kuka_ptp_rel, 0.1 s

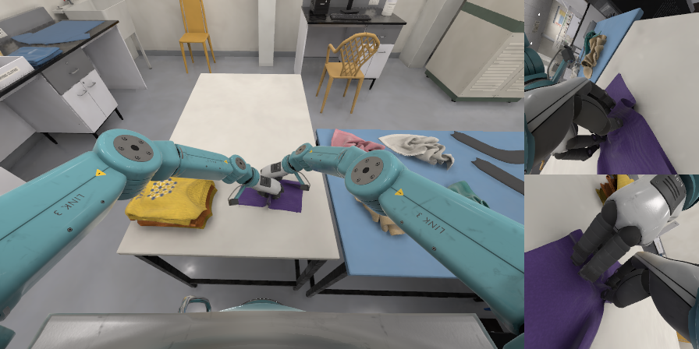R joints 72 -2 -142 25 9 33 63, 576 -33 816, 29 2 -96, 3 100 3, 0, tips 16 36 124, 21 50 125, 5 46 125. L joints 79 2 -133 55 -8 17 74, 502 -31 825, 24 -7 -97, 4 100 -6, 13, tips 15 -32 124, 22 -60 126, 4 -60 125. Torso joints 398. Base. Head 0 52. Camera 115 0 1448, 62 0 -79, 0 -100 0

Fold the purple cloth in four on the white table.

L: GRIP(29.6)
